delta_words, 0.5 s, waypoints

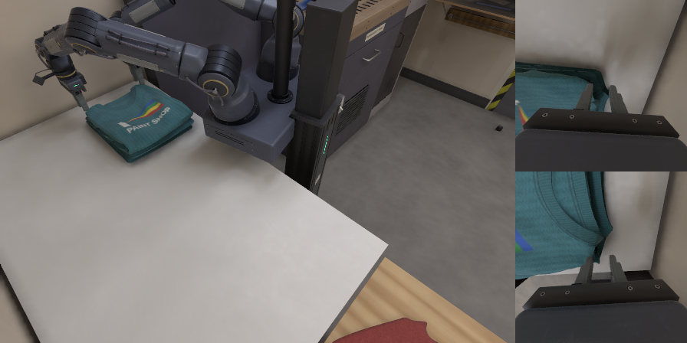R -489 678 1102, 3 100 -3, -73 4 69, 30. L -652 679 927, 2 100 -2, -72 3 69, 30. Base. Camera 756, 0 75 66, 100 0 0

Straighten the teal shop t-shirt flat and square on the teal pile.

R right 7 up 42 near 7 tipaway 0 open 9 L right 8 up 41 near 7 tipaway 0 open 12 B500500500
